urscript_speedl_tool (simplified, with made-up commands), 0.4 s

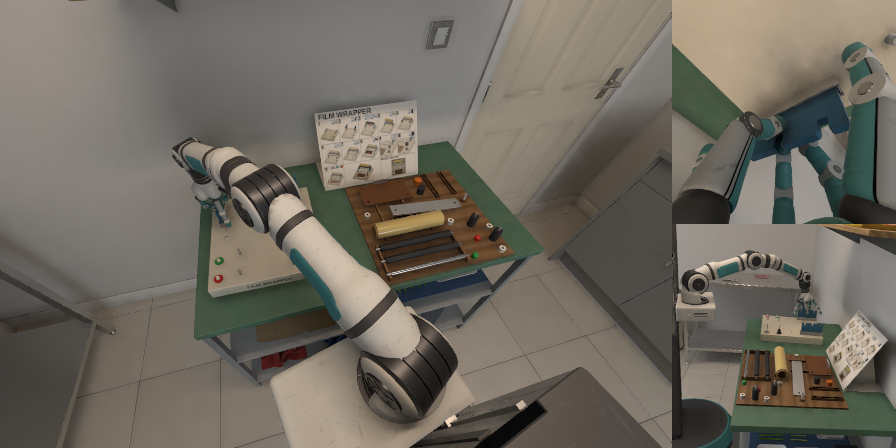R -409 715 681, -5 98 20, -97 -1 -22, 4, tips 0 -10 146, 89 -29 145, 6 8 146, -7 8 146, -89 -29 145. Base. Camera 818, 0 77 64, 100 0 0

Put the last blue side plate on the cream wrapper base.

speedl(in_tool([-0.002, 0.001, -0.001, 0.00, 0.00, 0.00]), a=5)
rq_move(244)
set_thumb([-0.003, -0.061, 0.040])
set_index([0.000, 0.000, 0.000])
set_middle([0.030, 0.054, 0.042])
set_ring([-0.030, 0.048, 0.037])
set_little([0.000, 0.000, 0.000])
set_base([0.000, 0.000, 0.000])
